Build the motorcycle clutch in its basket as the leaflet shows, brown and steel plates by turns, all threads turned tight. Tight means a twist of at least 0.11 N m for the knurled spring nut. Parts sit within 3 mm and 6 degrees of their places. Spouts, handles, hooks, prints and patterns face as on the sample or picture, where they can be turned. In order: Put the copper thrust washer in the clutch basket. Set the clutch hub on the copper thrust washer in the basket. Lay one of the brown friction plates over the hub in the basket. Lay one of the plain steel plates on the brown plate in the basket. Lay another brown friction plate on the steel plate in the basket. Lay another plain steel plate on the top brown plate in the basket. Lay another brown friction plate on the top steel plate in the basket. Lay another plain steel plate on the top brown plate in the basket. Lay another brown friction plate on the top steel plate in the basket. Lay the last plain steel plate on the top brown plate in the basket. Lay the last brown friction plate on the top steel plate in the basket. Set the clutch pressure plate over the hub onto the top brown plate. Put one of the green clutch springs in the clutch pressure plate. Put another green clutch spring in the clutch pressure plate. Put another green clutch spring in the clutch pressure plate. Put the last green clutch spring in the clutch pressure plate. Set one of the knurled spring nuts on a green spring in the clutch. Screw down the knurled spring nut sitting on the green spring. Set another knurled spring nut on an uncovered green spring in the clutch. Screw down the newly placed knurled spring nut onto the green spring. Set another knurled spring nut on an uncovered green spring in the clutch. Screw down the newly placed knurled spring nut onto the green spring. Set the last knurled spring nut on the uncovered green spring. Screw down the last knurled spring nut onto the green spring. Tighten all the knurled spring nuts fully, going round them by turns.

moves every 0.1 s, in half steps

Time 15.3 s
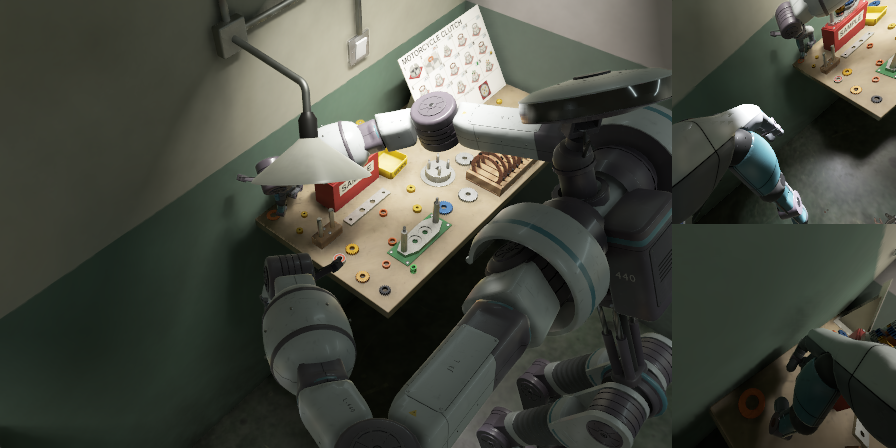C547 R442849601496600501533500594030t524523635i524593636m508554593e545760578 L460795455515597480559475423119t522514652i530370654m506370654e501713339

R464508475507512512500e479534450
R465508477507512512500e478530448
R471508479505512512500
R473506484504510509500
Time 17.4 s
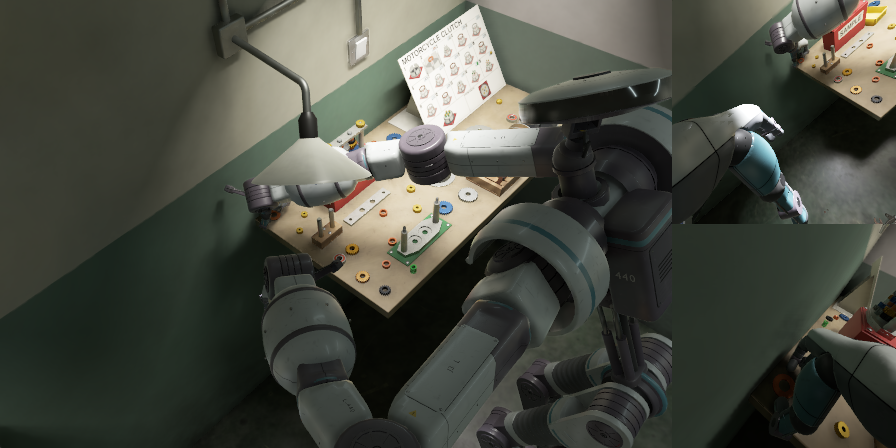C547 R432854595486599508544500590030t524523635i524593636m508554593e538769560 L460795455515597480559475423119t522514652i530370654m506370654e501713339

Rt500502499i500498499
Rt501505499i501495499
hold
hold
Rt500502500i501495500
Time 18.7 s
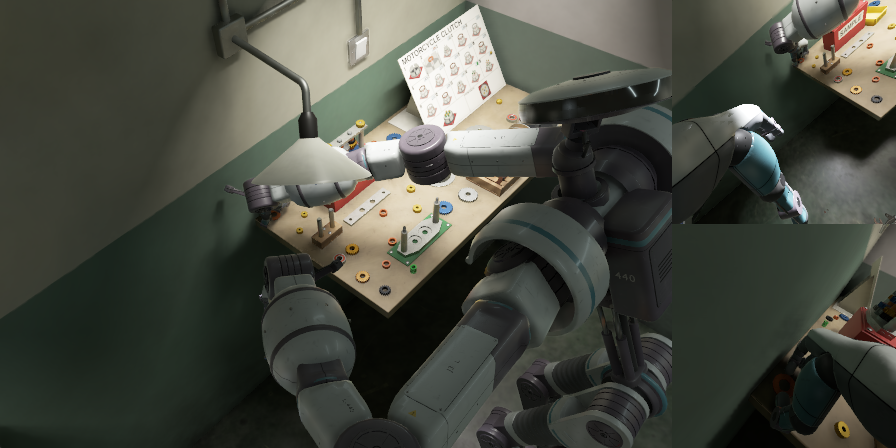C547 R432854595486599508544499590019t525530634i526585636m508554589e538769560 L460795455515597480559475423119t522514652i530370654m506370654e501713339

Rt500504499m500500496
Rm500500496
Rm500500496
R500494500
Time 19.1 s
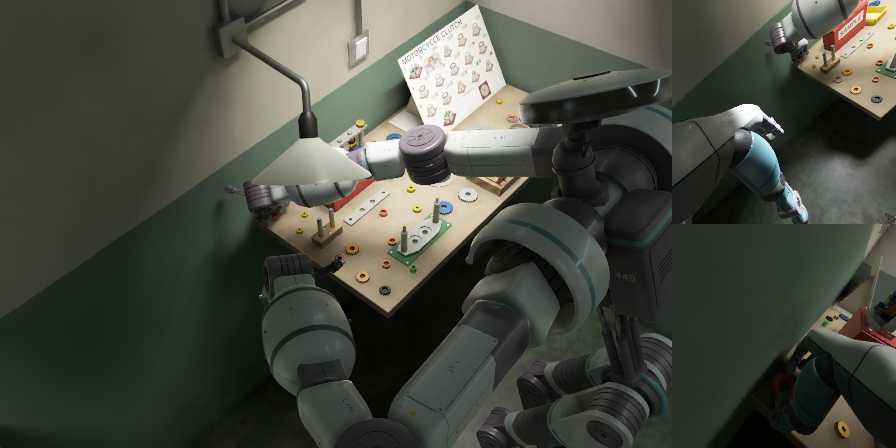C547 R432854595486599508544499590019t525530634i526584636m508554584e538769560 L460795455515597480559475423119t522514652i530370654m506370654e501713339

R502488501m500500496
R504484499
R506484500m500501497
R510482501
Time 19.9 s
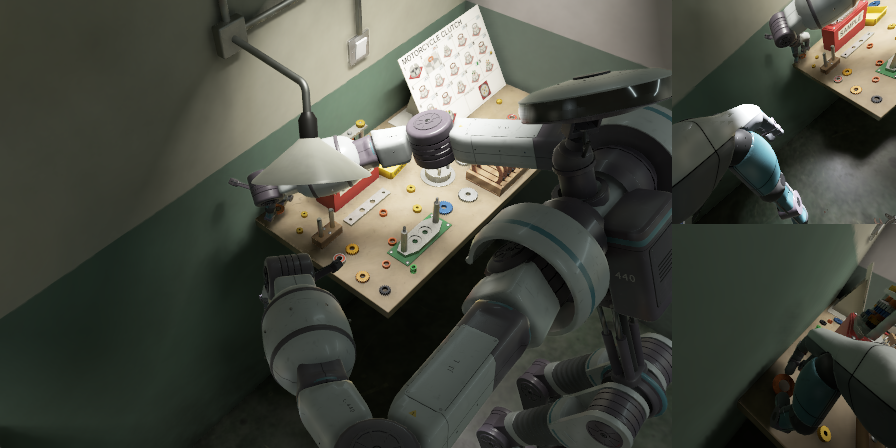C547 R436848595485599508544499590020t525530634i526584636m508556579e542766571 L460795455515597480559475423119t522514652i530370654m506370654e501712339

R504496501
hold
hold
hold
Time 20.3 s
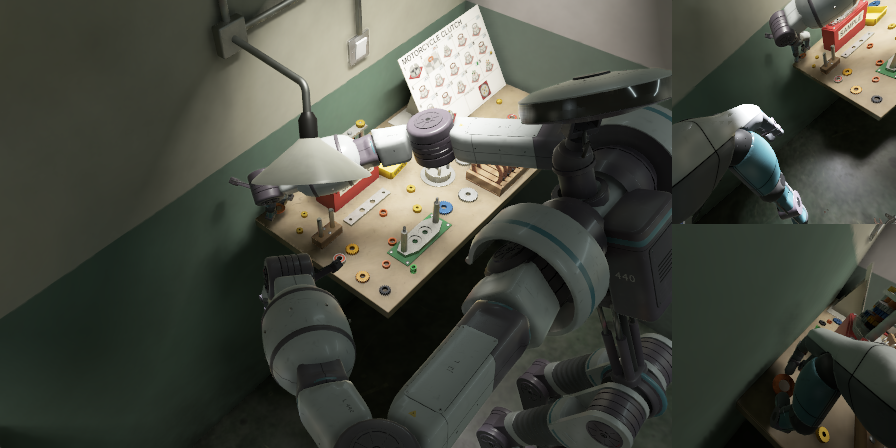C547 R436847595486599508544499590020t525530634i526584636m508556579e543766572 L460795455515597480559475423119t522514652i530370654m506370654e501712339

hold
R510478503500492500500
R521452508500480500500e539468574
R534422518500470500500e561448605
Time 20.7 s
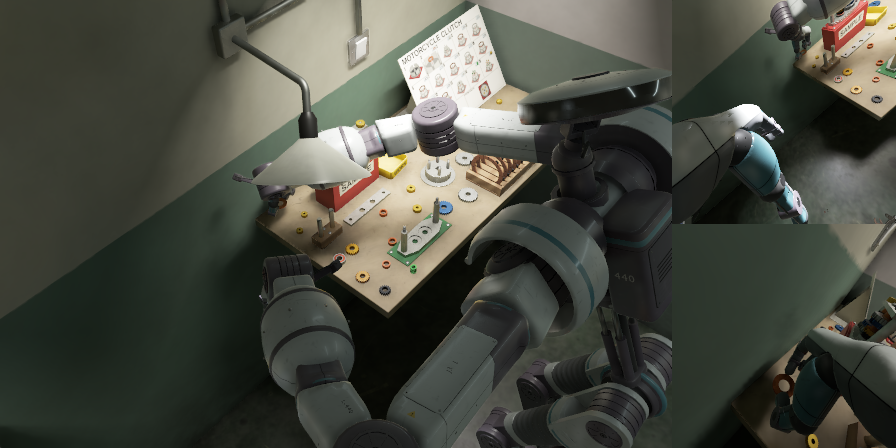C547 R439841596485599507535499593020t525530634i526584636m508556579e547763579 L459795455515597480559475423119t522514652i530370654m506370654e501712339

R546402521500460500500e576436618
R552388523498456499500e588430615
R554382524498454499500e591426603
R554382524498454499500e594426592
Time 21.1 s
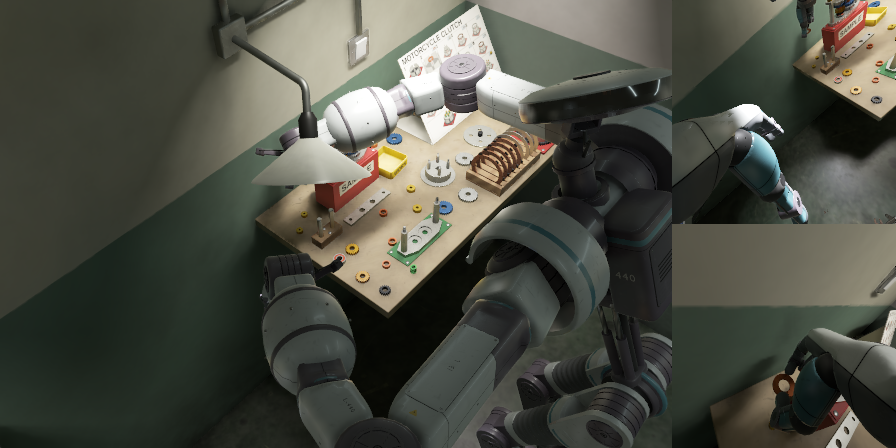C547 R450817600483599502504499600020t525530634i526584636m508556579e564749603 L460795455515597480559475423119t522514652i530370654m506370654e501712339

R555386524498456499500e597432582
R564392531498460499500e602438573
R576406541498466499500e610446567
R589424553498476499500e616458560
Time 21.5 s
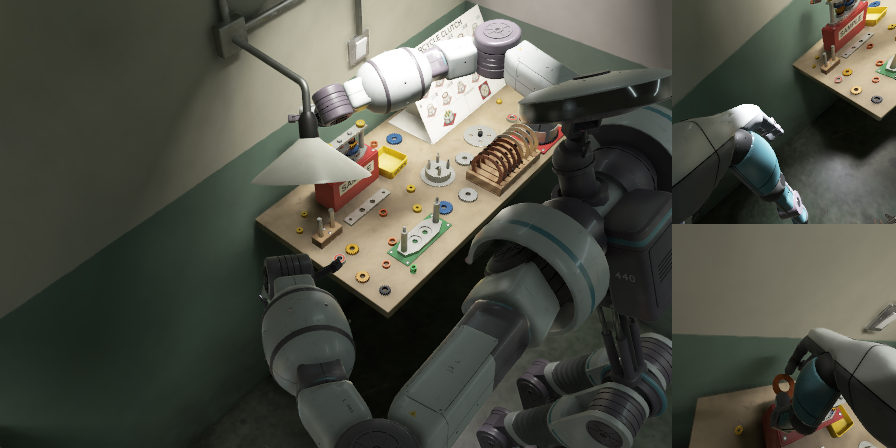C547 R464796607483599497477499597020t525530634i526584636m508556579e586735619 L460795455515597480559475423119t522514652i530370654m506370654e501712339

R602450558498488499500e616474552
R607476564498502499500e612488545
R607498568498510499500e607498535
R607512570498516499500e602504527
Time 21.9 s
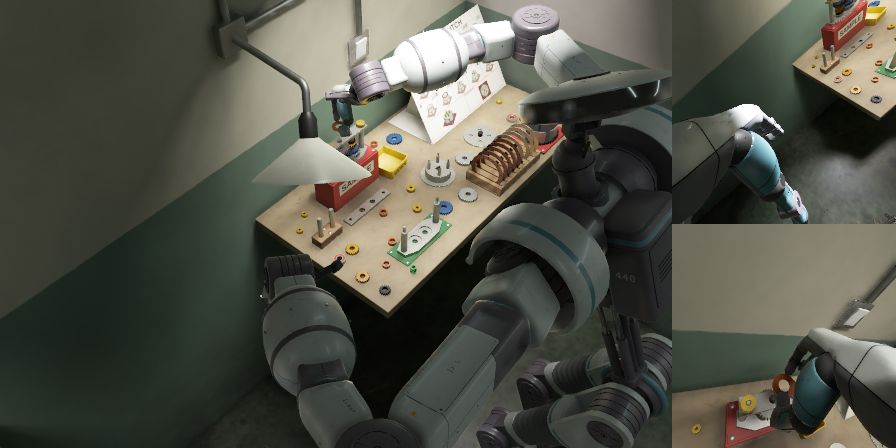C547 R487792621483599497479499598020t525530634i526584636m508556579e610733628 L460795455515597480559475423119t522514652i530370654m506370654e501713339

R604510572498520499500e598502522
R607522568499520498500e595510517
R607518568501520498500e596508513
R605516568500520500500e598504507
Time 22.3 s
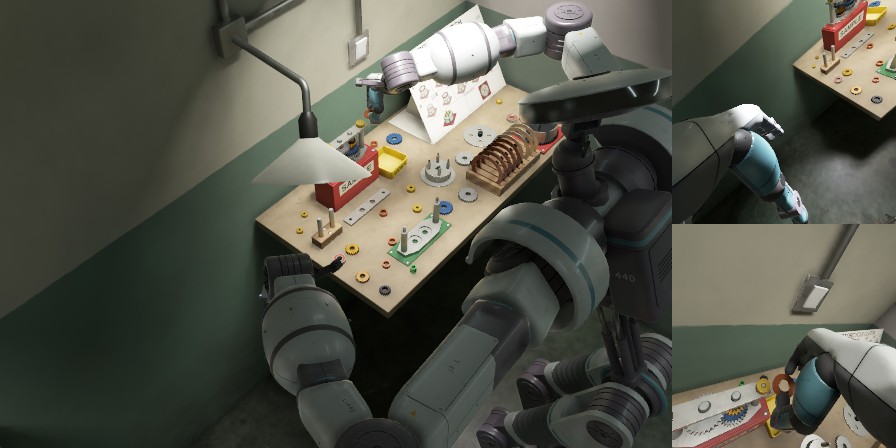C547 R510795636483598499494500600020t525530634i526584636m508556579e631734632 L460795455515597480559475423119t522514652i530370654m506370654e501712339

R606522566498520499500e593508504
R605518568498520499500e592506499
R606524566499518498500e593508495
R604520565500516500500e592504491
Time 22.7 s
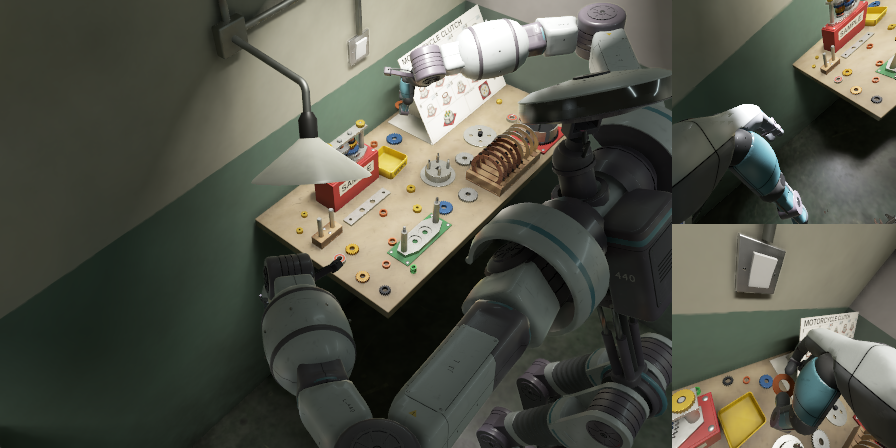C547 R533800650483598501508501600020t525530634i526584636m508556579e652735632 L460795455515597480559475423119t522514652i530370654m506370654e501712339

R605528563500514500500e593506487
R605534561501512498500e594510483
R605536561501508498500e593506479
R606542559e593508475
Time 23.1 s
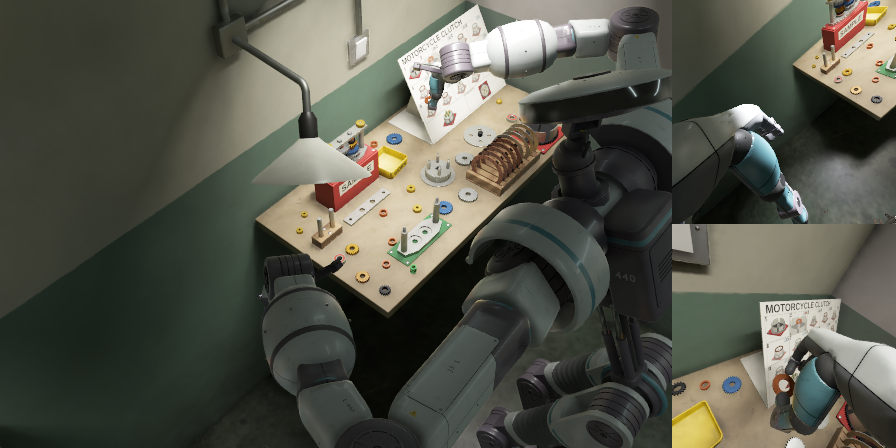C547 R555808664483599502515501599020t525530634i526584636m508556579e673737629 L460795455515597480559475423119t522514652i530370654m506370654e501712339

R604540559t499504498e594504471
R604540559502498501500
R603540561500496500500
R603540561500494500500
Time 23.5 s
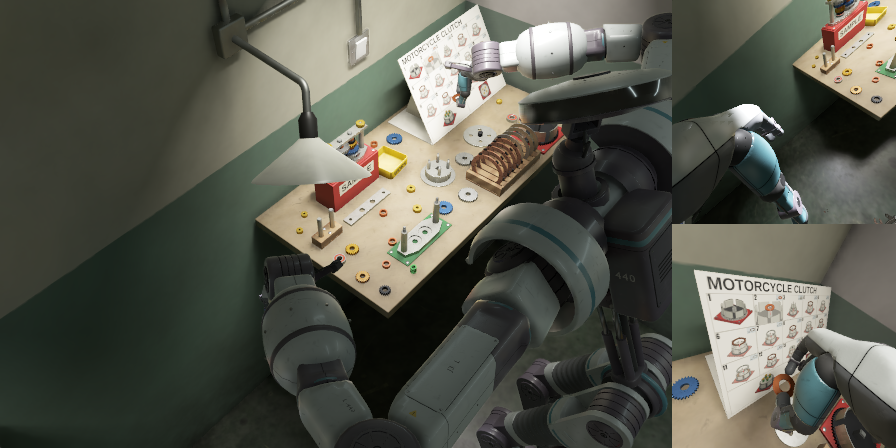C547 R578816677483599501513501599020t524530634i526584636m508556579e692738622 L460795455515597480559475423119t522514652i530370654m506370654e501712339

R603540561500494500500
R603540561502494501500
R603540561501494502500
R600540558501494502500
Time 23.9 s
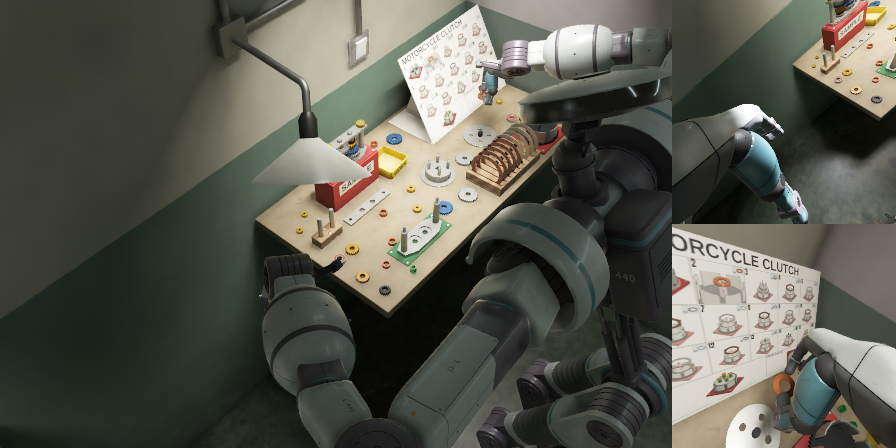C547 R600825690483599501508501600020t524530634i526584636m508556579e706738614 L460795455515597480559475423119t522514652i530370654m506370654e501712339

R591534553500496500500
R569526541500496500500
R546518528
R521508512
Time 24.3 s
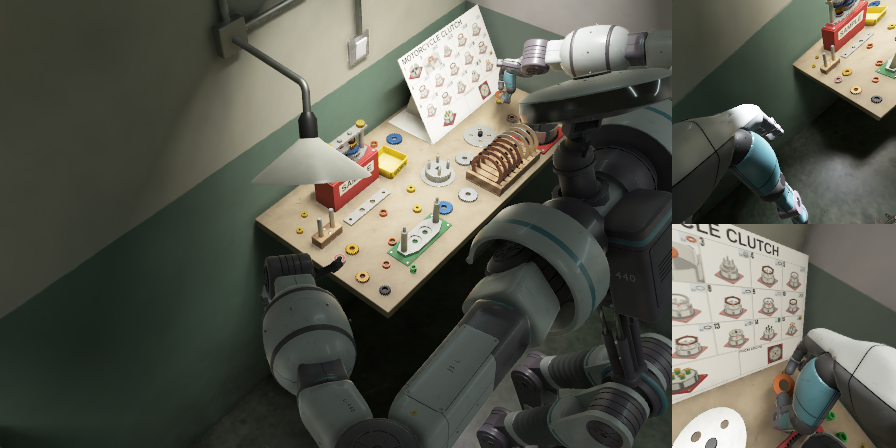C547 R614831698483598500505501600020t524530634i526584636m508556579e712738610 L460795455515597480559475423119t522514652i530370654m506370654e501712339

hold
hold
R500500500
B499500500
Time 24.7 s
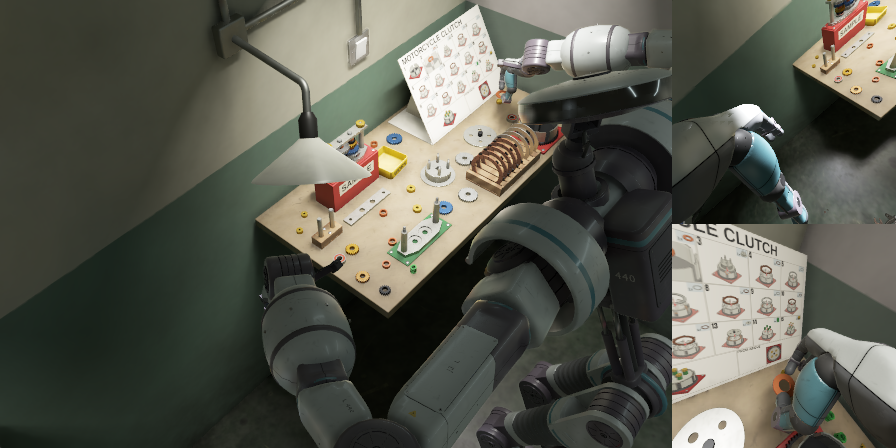C547 R614831698483598500506501600020t524530634i526584636m508556579e713738610 L460795455515597480559475423119t522514652i530370654m506370654e501712339

B491500500
B477500500
B462499499
B451499499
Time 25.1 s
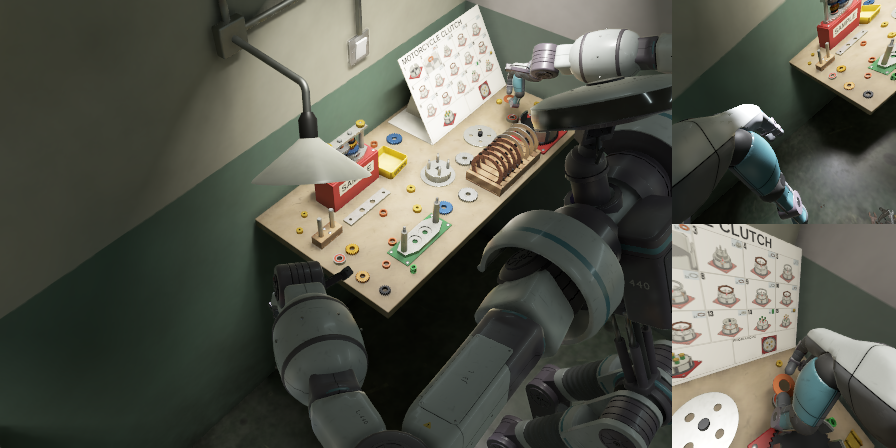C547 R622831691483599500506501600020t524530634i526584636m508556579e719738604 L467796449516597479558474423119t522514652i530370654m506370654e507713334

B445499499
B447500499
B455500499
B469500499
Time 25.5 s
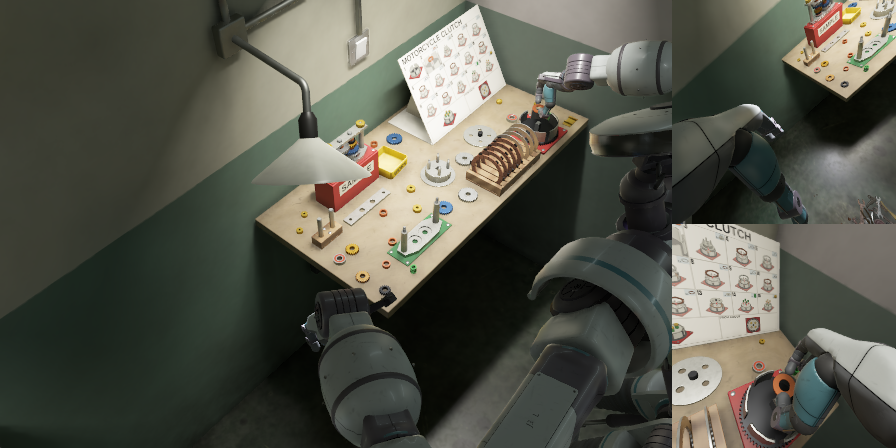C547 R640830675482598501506500600020t524530634i526584636m508556579e736738588 L485795433515597480558475423119t522514652i530370654m506370654e524712319

B485500499
hold
hold
hold
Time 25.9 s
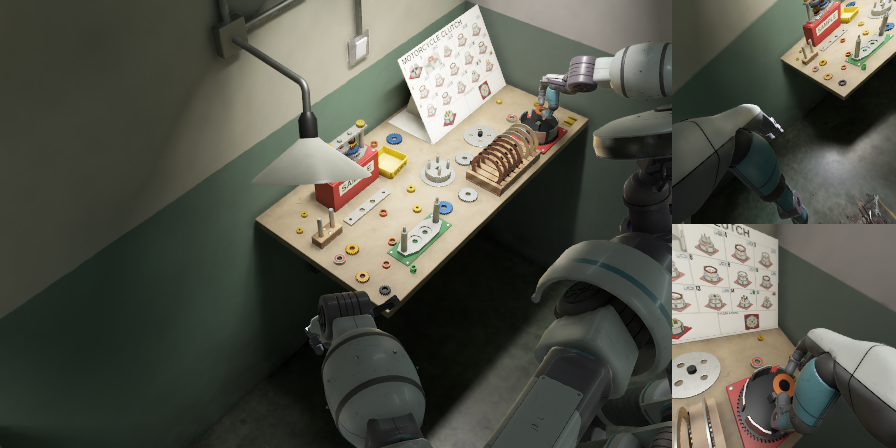C547 R641831675483598500506501600020t524530634i526584636m508556579e739738586 L485795433515597480558475423119t522514652i530370654m506370654e526712316

hold
hold
hold
hold
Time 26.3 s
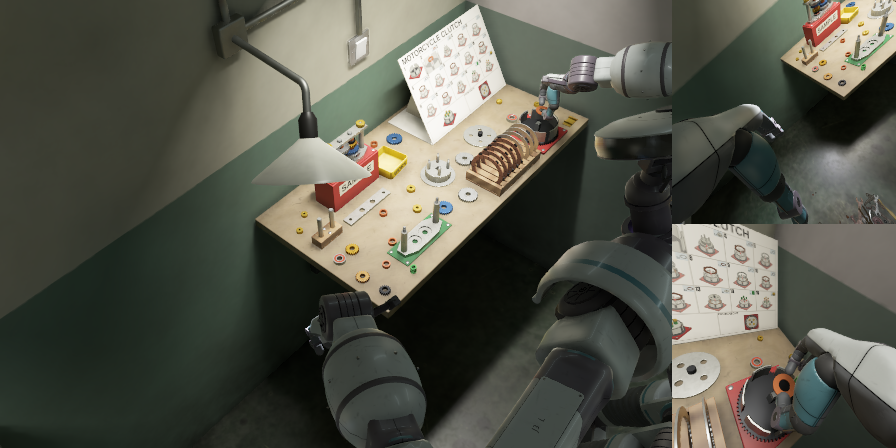C547 R641830674483598500506501600020t524530634i526584636m508556579e739738586 L486795433515597480558475423119t522514652i530370654m506370654e526712317

hold
hold
R496516501
R494530500498498499500
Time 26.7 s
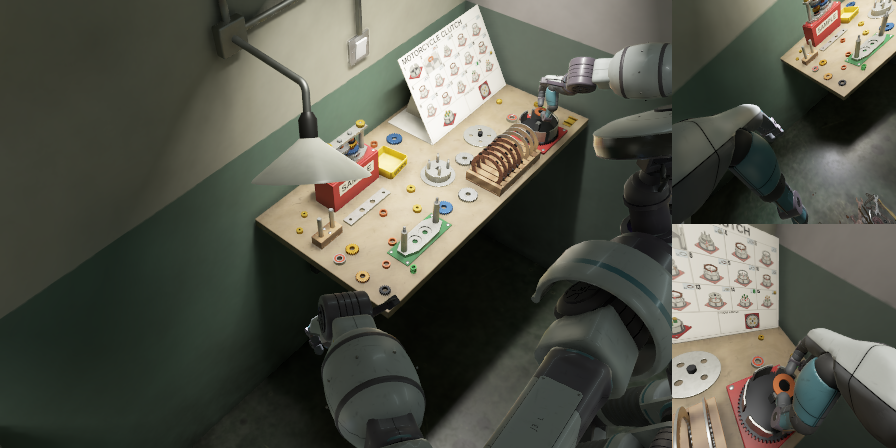C547 R641833674483598500506501600020t524530634i526584636m508556579e739738586 L485795433515597480558475423119t522514652i530370654m506370654e526713317

R496538501
R497534503
R498530501
R501524498
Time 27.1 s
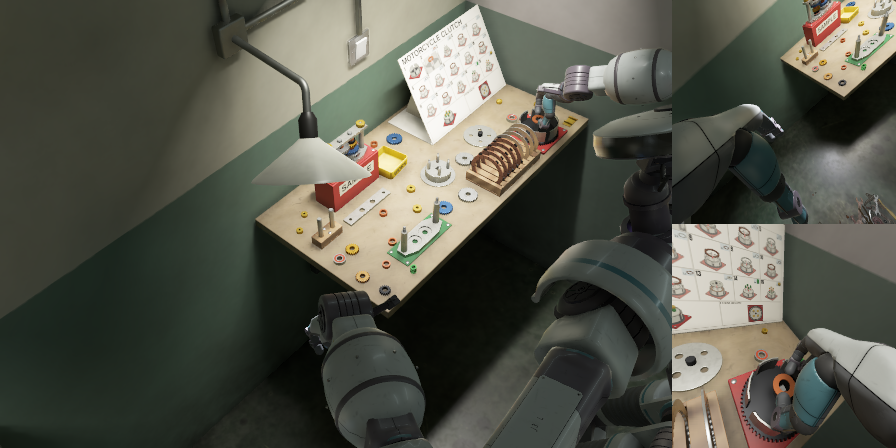C547 R640840675483599499505502600020t524530634i526584636m508556579e736740588 L485795433515597480558475423119t522514652i530370654m506370654e526713316

R501518498
R500514500
hold
R500504500
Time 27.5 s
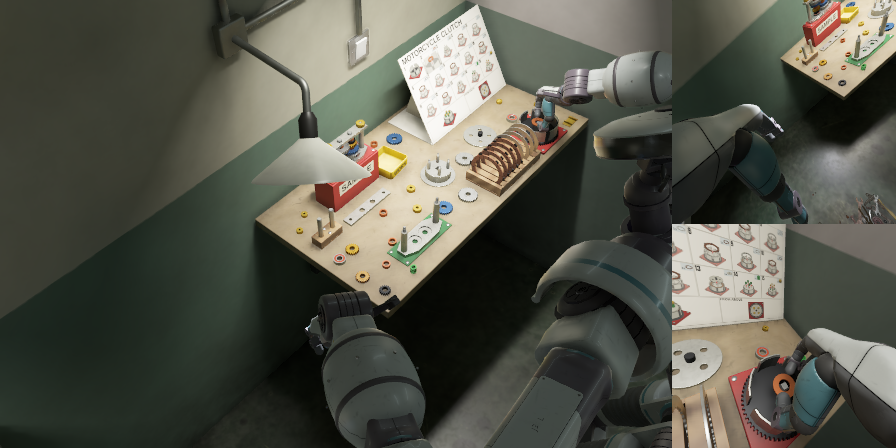C547 R640842675483599499505502600020t524530634i526585636m508556579e735741588 L485795433515597480558475423119t522514652i530370654m506370654e526712316

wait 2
Rt500502499i500497499
Rt500499500i500499500
Ri500501500
hold
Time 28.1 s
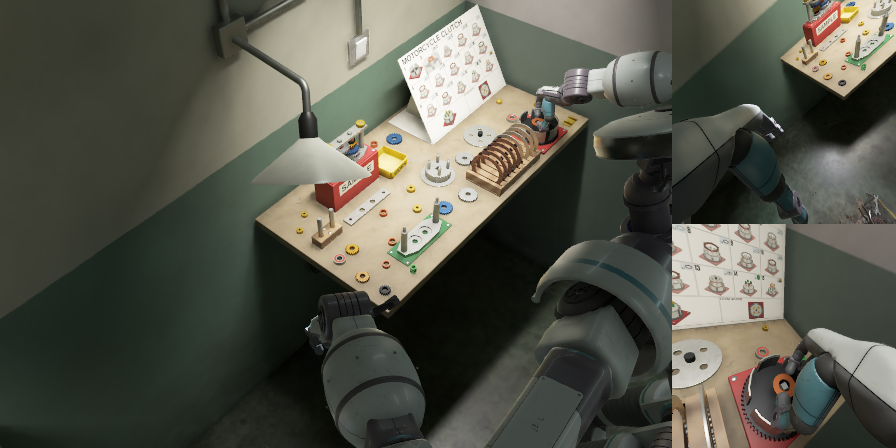C547 R640842675483599499505502600020t524530634i525585636m508556579e735741588 L485795433515597480558475423119t522514652i530370654m506370654e526713316

Rt500498500i500502500
Rt500497500i500502500
Rt500494501i500504500
Rt500494501
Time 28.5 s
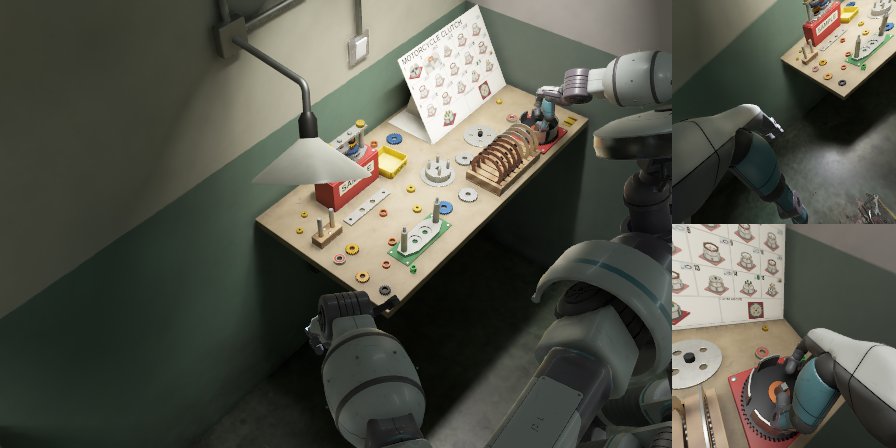C547 R640842675483599499505502600022t524529633i526587636m508556579e735741588 L485795433515597480558475423119t522514652i530370654m506370654e526713316

Rt500493501
hold
Rt499495500
Rt500500499i499500499m500499514
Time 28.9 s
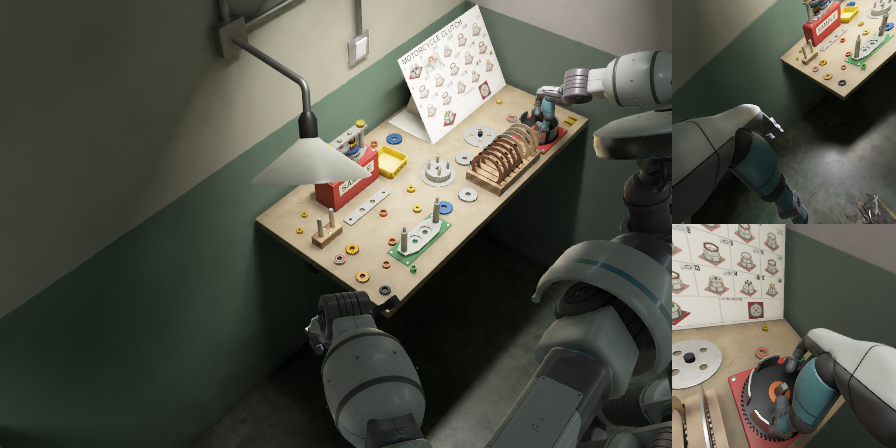C547 R640842675483599499505502600028t524524634i526589636m508556579e735741588 L485795433515597480558475423119t522514652i530370654m506370654e526713316

Rt500502500i500497499
Rt500506499i500494498m500499508
Rt500508498i501491497m500500496
R500490500t500501500i499503501m500500502
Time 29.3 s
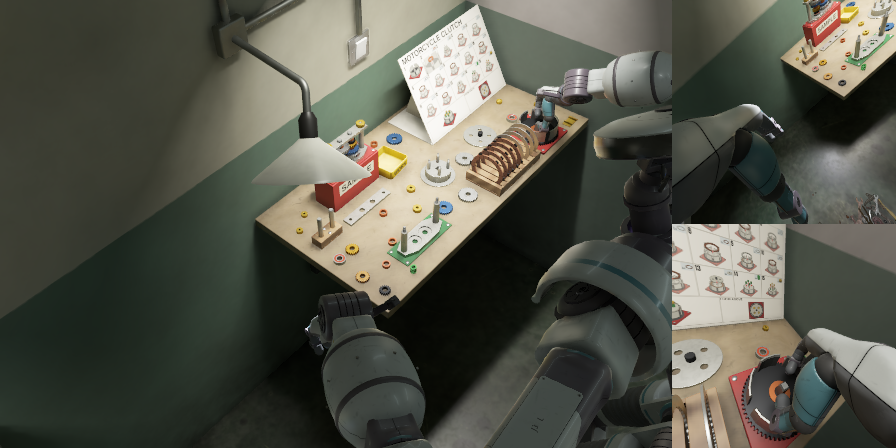C547 R640842674483599499505502600021t524528633i526584634m508554589e735741588 L485795433515597480558475423119t522514652i530370654m506370654e526713316

R502468501t500499500
R500452500i499507502
R500448500
R500462500
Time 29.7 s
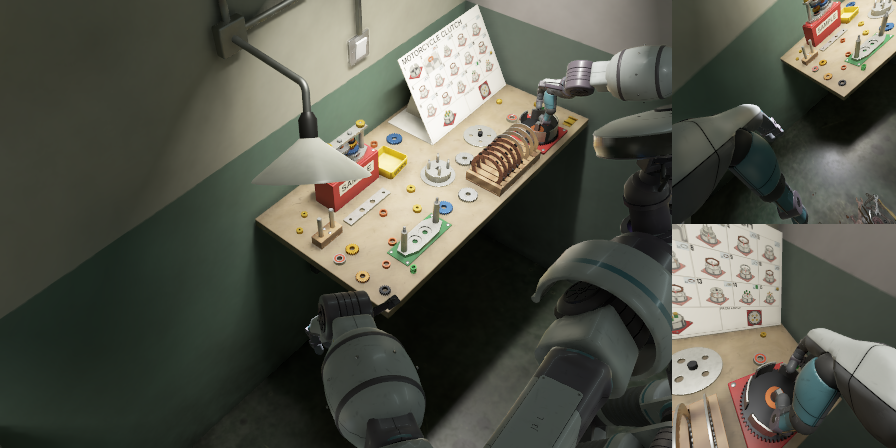C547 R640834675483599499505502600024t524527633i525589635m508554593e738739587 L485795433515597480558475423119t522514652i530370654m506370654e526712316

hold
hold
R500502500
hold
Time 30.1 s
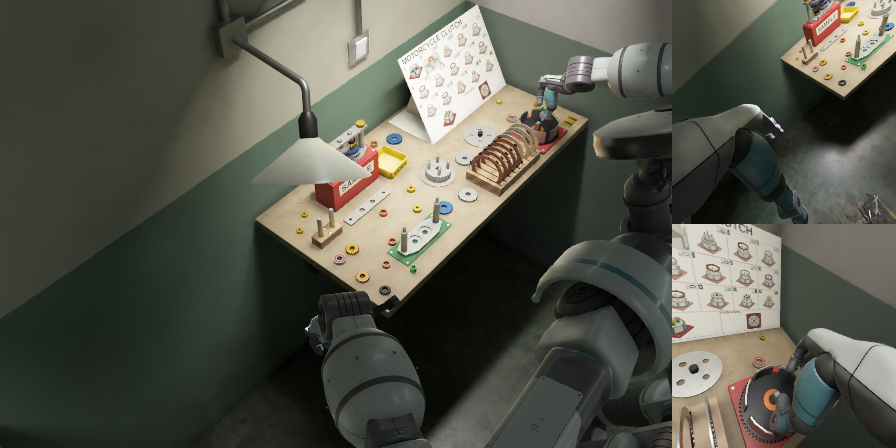C547 R640832675483599499505502600024t524527633i525590635m508554593e738738586 L485795433515597480558475423119t522514652i530370654m506370654e526713316

Rt500499501i499501502
Rt501493510i498509512
Rt501479519i497524518
Rt502469518i498532515
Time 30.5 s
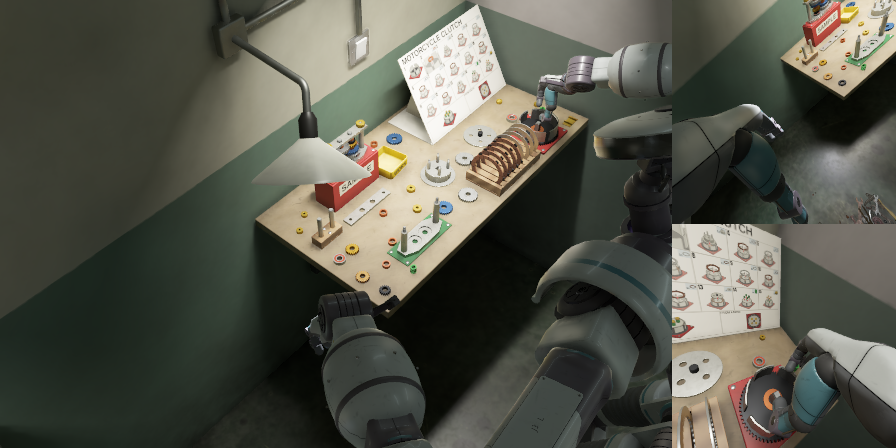C547 R640832675483599499505502600038t525520643i522601648m508554593e738738586 L485795433515597480558475423119t522514652i530370654m506370654e526712316

Rt500468509i499526506
Rt497480501
Rt496491499i500506499
Rt497496499
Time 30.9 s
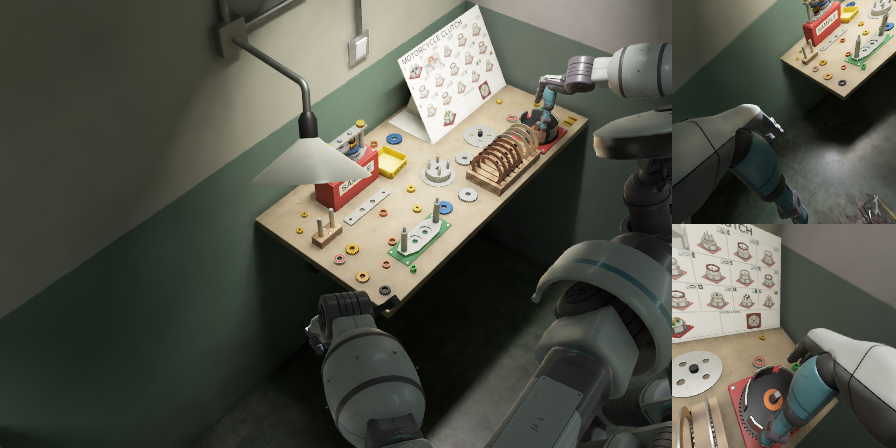C547 R640832675483599499505502600083t522488652i521628653m508554593e738738586 L485795433515597480558475423119t522514652i530370654m506370654e526712316

hold
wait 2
R487480494t500503501i500497501
R471456486501498498500t500507501i500493501
R451432476499498496500t500510501i500490501
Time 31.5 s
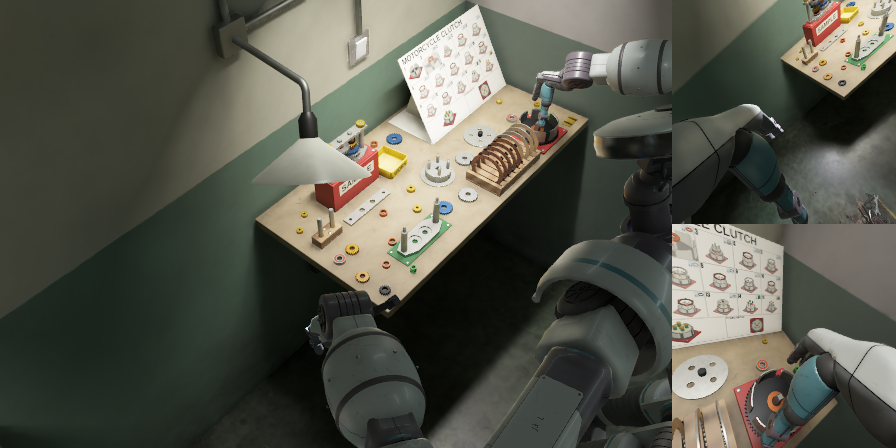C547 R636826673484599499505502600076t522492653i522622655m508554593e738738586 L485795433515597480558475423119t522514652i530370654m506370654e526712316

R433422467500498494500t500511500i500489500
R411432454500498492500t500510500i500490500
R394454447500498492500t500510500i500495500e439500539
R385474445501498490500t500505500i500495500
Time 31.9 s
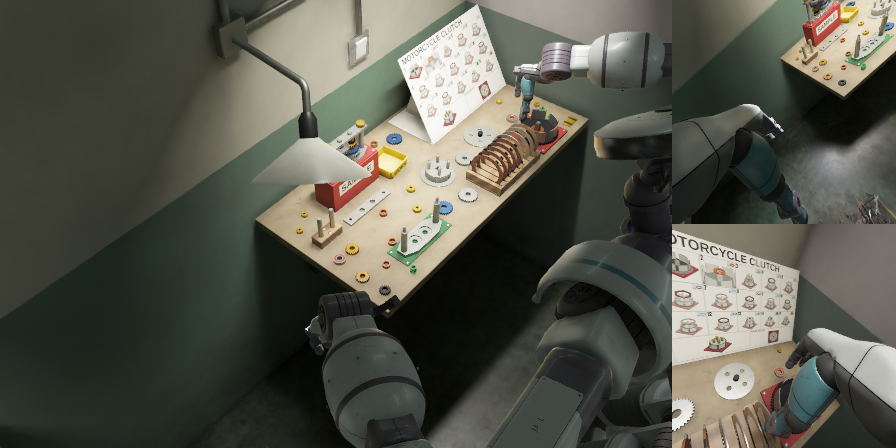C547 R617813663489599500504501600058t522504653i522612655m508554593e730738592 L485795433515597480558475423119t522514652i530370654m506370654e526713316

R383486444501498490500t500503500
R384502440498498491500t500513500i501485500m500500497
R386510441498498491500t500502500i500498500m500500499e399510542
R388520441500498492500i500502500e392510538
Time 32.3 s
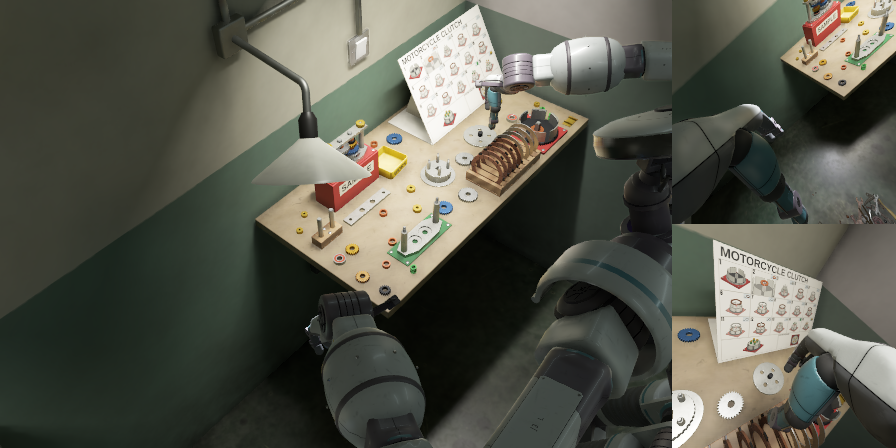C547 R592813650496600499502501600047t522511653i522603655m508554592e710740601 L485795433515597480558475423119t522514652i530370654m506370654e526713317

R387528443502498492500m500500502e389516533
R391542444500498494500m500500501e389524527
R394552447e391528519
R403554452501500498500e395528512
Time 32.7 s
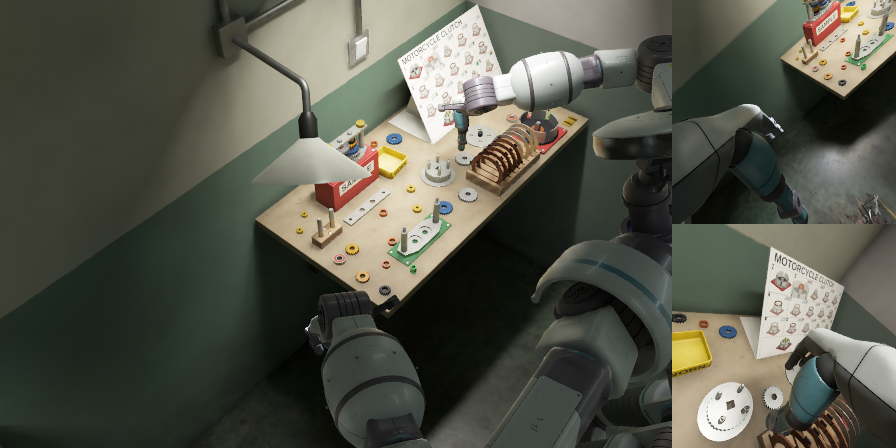C547 R569822638499600500501500600054t522508653i522608655m508554593e686745607 L485795433515597480558475423119t522514652i530370654m506370654e526713317

R415556455501500498500e405530506
R435546465e427526502
R456528477
R480512490500498500500
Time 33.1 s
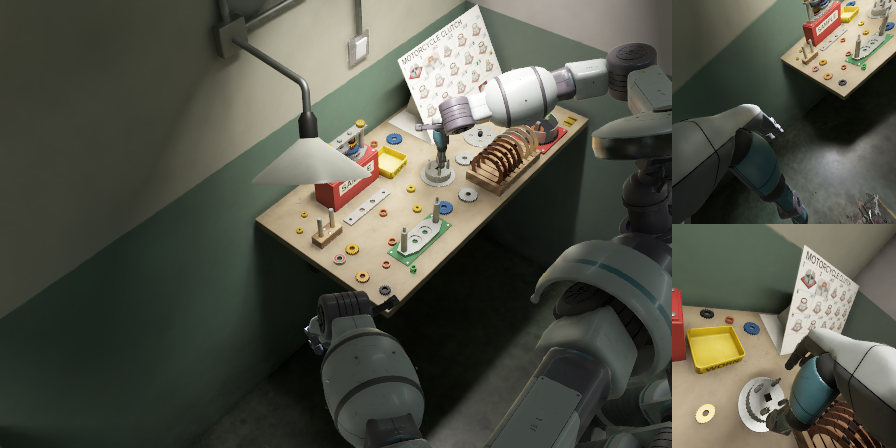C547 R556831632501600500501500600054t522507653i522608655m508554593e670750608 L485795433515597480558475423119t522514652i530370654m506370654e526713316

R495504496
hold
R500500500
hold
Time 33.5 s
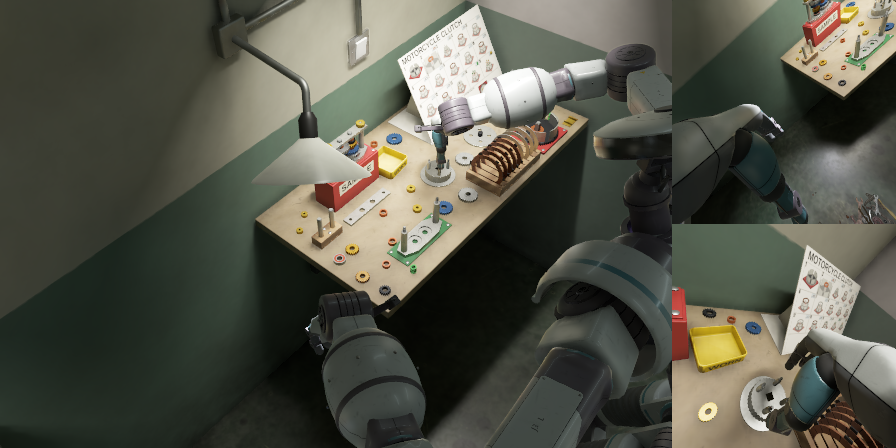C547 R556831632501600500501500600054t522507653i522608655m508554593e669750608 L485795433515597480558475423119t522514652i530370654m506370654e526713316

Re505524495
Re508542492
Re509550490
Re507552490
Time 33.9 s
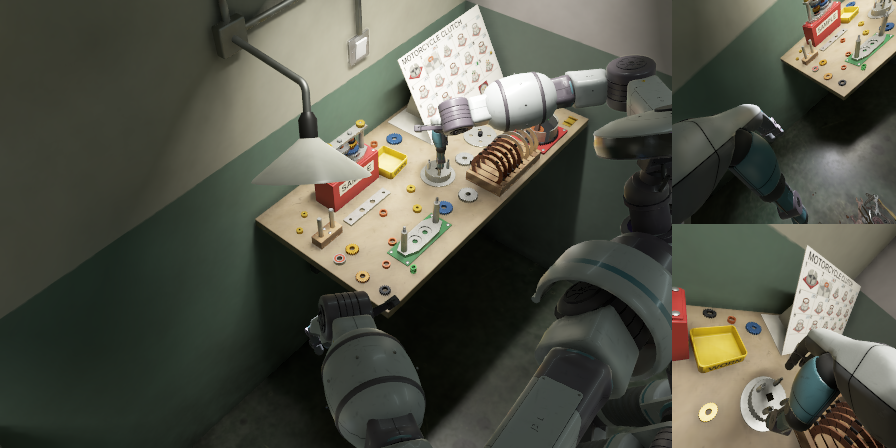C547 R556831632501600499501501600054t522507653i522608655m508554593e670758607 L485795433515597480558475423119t522514652i530370654m506370654e526712316

Re506554487
Re506552487
Re504552485
Re500554484
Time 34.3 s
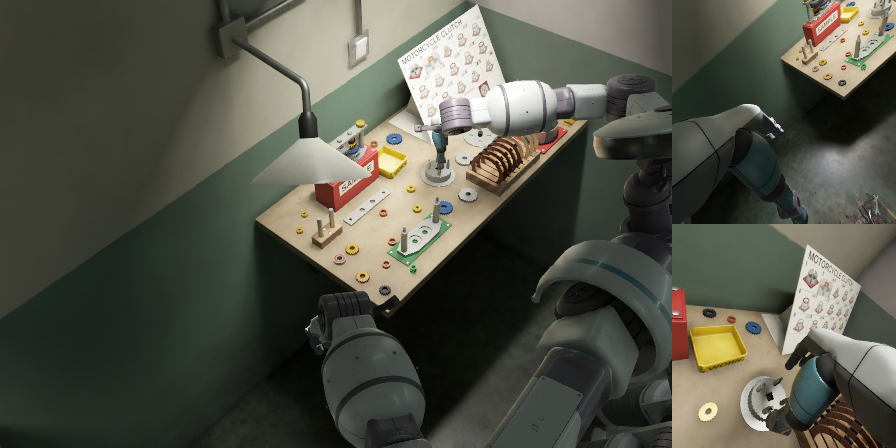C547 R556831632501600499501501600054t522507653i522608655m508554593e672769604 L485795433515597480558475423119t522514652i530370654m506370654e526713316

Re501552482
Re499554481
Re498554479
Re494554476
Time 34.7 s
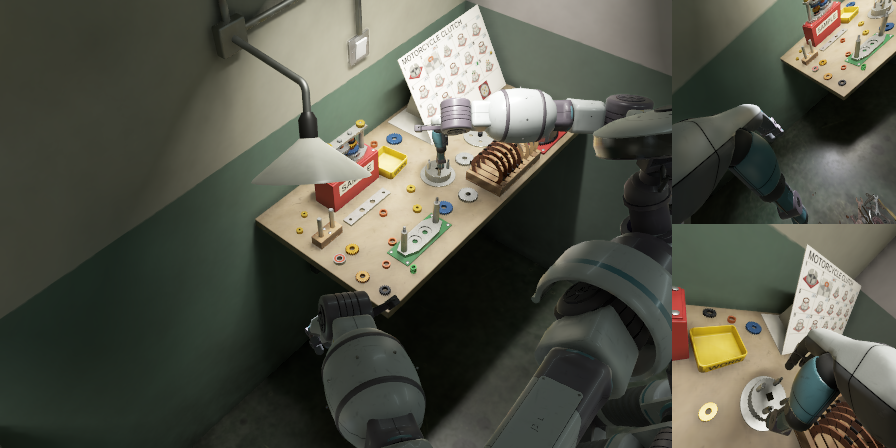C547 R556831631500600499501501600054t522507653i522608655m508554593e672780600 L485795433515597480558475423119t522514652i530370654m506370654e526713316

Re494552476
R500502500e492554475
Re489556472
Re488554470
